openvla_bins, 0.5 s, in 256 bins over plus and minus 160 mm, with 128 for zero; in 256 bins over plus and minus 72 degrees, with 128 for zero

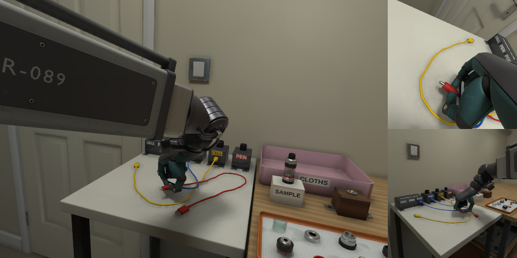R -60 155 580, -4 98 20, -59 -19 79, 0, tips 18 37 104, 19 58 104, 7 32 74, -8 28 67, -16 30 59. Base. Camera 302, 6 -97 -22

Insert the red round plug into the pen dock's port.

188 120 135 125 173 139 2 128 130 128 128 127 127 128 129 126 128 128 127 127 129 126 128 128 128
